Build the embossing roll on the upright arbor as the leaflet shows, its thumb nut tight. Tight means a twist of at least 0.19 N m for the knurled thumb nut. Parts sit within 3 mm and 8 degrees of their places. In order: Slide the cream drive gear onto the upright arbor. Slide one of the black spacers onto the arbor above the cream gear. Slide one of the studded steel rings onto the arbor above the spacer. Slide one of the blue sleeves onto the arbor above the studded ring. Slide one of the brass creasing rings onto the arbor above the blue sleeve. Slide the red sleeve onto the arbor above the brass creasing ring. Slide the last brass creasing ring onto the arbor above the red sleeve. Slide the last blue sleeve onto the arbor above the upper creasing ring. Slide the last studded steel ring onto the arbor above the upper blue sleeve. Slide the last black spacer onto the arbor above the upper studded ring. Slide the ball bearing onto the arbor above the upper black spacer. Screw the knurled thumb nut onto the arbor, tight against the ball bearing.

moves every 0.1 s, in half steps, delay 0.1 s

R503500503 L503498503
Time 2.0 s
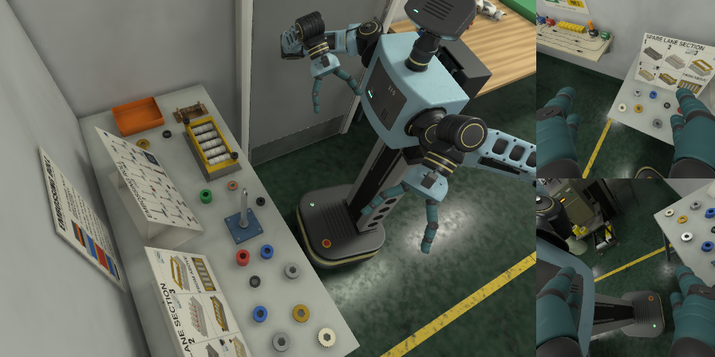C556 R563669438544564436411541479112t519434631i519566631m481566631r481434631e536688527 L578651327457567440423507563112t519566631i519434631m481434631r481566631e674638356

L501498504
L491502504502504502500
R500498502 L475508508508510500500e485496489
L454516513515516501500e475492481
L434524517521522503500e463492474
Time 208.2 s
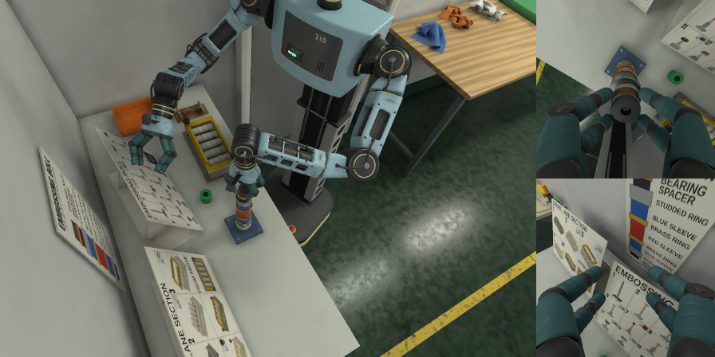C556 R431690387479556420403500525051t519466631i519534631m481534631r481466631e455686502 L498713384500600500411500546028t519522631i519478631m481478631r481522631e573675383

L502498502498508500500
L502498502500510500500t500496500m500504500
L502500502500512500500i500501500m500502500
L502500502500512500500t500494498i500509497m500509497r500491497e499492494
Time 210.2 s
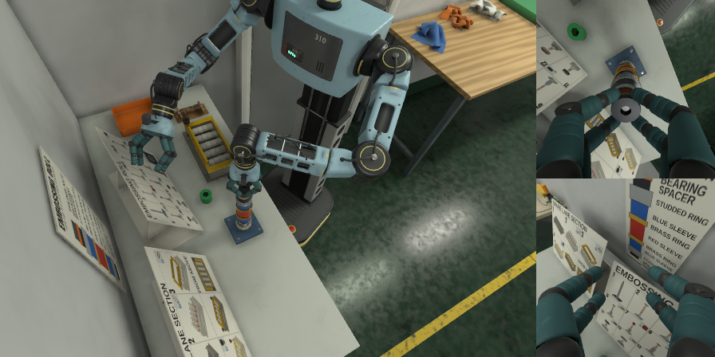C556 R431690387479556420403500525051t519466631i519534631m481534631r481466631e455686502 L498714384500600500597500476012t519514629i519486630m481487630r481514630e574661375

L502498502498638500500
L502498502498638500500e496476493
L502498502498638498500
L502498502498638498500
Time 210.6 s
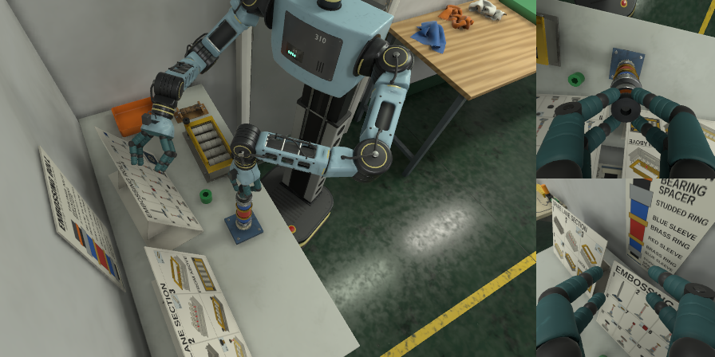C556 R431690387479556420403500525051t519466631i519534631m481534631r481466631e455687502 L498714384500600500545500411012t519514629i519486630m481487630r481514630e574657374

L502498502500638498500
L502498502500638500500
L502498502498636500500
L502498502498636500500
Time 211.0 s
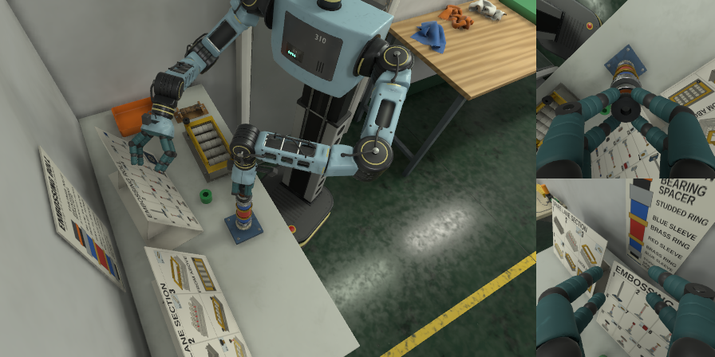C556 R431690387479556420403500525051t519466631i519534631m481534631r481466631e455687502 L498714384500600500462500407012t519514629i519486630m481487630r481514630e574655374

L502498502498638500500
L502498502498638500500e497484497
L502498502500630500500
L502496500500590500500
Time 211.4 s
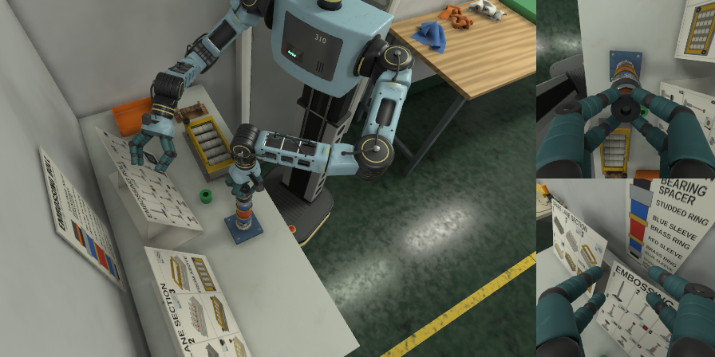C556 R431690387479556420403500525051t519466631i519534631m481534631r481466631e455687502 L498714384500600500406500466012t519514629i519486630m481487630r481514630e573653373

hold
hold
hold
L502498502
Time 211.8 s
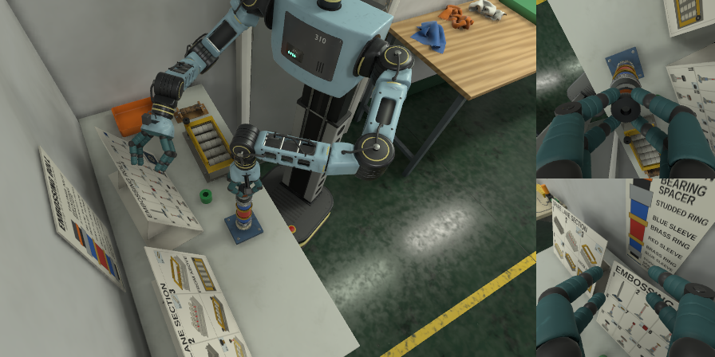C556 R431690387479556420403500525051t519466631i519534631m481534631r481466631e455687502 L498714384500600500401500485012t519514629i519486630m481487630r481514630e573652373

Lt499497499i500510496m500508497r500490496
L502498502500498500500t500499500i500503499m500503499r500497499
L502498502500494500500t500501500i500499500m500499500r500501500
L502498502500490500500t500503500i500497500m500497500r500503500
L502498502500482500500t500504500i500495500m500496500r500504500
L502498502500444502500
